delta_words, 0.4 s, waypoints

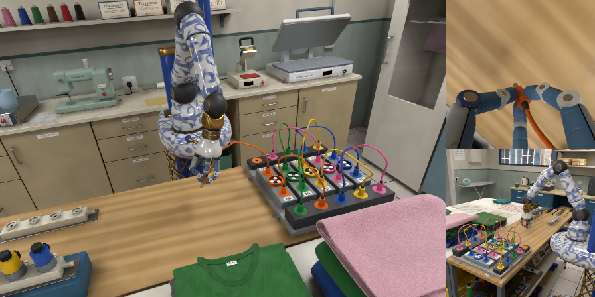R -96 515 729, -22 96 -16, 87 26 41, 9, tips 0 -12 142, 12 6 143, -12 6 143. Base. Camera 612, -3 48 88, 100 7 0

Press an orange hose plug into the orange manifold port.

R right 57 up 19 away 57 tipaway 4 cw 27 tipright 11 open 16t500524484i466482468m534483469 B500500500
